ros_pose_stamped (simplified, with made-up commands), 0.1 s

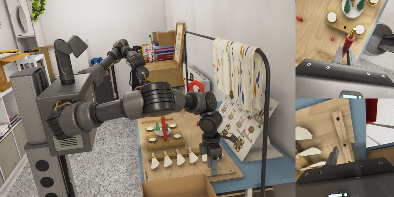R 619 -282 783, 0 0 -100, 0 -100 0, 42. L 434 226 880, 14 -31 -94, -98 -18 -9, 14. Base. Camera 349 -1137 1407, 5 95 -32, 99 -8 -11
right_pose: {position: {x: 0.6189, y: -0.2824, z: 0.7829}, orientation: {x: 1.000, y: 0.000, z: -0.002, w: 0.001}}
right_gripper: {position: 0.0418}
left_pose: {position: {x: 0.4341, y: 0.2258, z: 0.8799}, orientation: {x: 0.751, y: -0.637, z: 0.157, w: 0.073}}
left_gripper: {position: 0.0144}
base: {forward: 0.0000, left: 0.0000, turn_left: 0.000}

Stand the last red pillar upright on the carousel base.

right_pose: {position: {x: 0.6190, y: -0.2829, z: 0.7829}, orientation: {x: 1.000, y: 0.001, z: 0.000, w: 0.001}}
left_pose: {position: {x: 0.4560, y: 0.1703, z: 0.8961}, orientation: {x: 0.729, y: -0.574, z: 0.304, w: 0.218}}
left_gripper: {position: 0.0083}
base: {forward: -0.0001, left: 0.0000, turn_left: 0.000}
